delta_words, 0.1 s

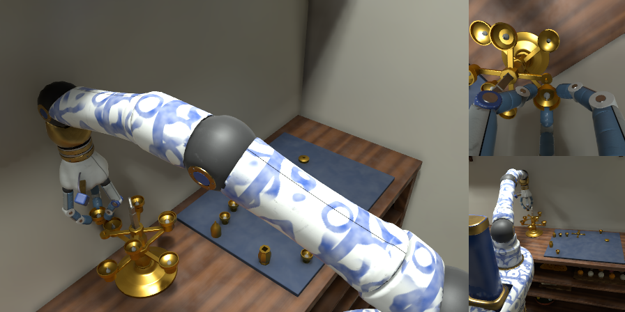R -292 599 624, 1 100 1, -96 1 26, 29, tips 0 -22 146, 19 11 146, -20 12 146. Base. Camera 802, -2 60 80, 100 3 0

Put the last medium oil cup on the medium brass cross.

R down 13 tipaway 0 close 15t500510496i487493494m513493494 B500500500
